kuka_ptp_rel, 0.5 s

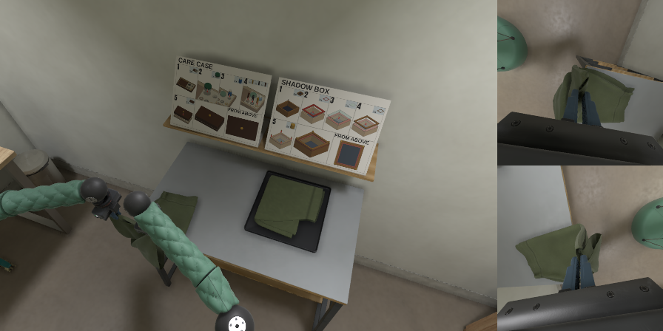R joints 88 40 -75 106 -94 103 153, 770 -141 997, 10 -4 -99, -99 -4 -10, 4. L joints 88 31 -75 102 85 -102 -21, 778 45 990, 11 0 -99, 99 -2 11, 9. Torso joints 541. Base. Camera 314 -666 2101, 61 20 -77, 31 -95 1

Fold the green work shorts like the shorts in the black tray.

R: PTP_REL {A1 3.85, A2 -6.45, A3 -7.93, A4 -19.73, A5 11.27, A6 0.00, A7 -8.50}
R: GRIP(6.6)
L: PTP_REL {A1 2.08, A2 -5.42, A3 -4.70, A4 -18.15, A5 9.95, A6 -2.24, A7 -10.36}
L: GRIP(5.0)
SET_torso({t1 -3.6})
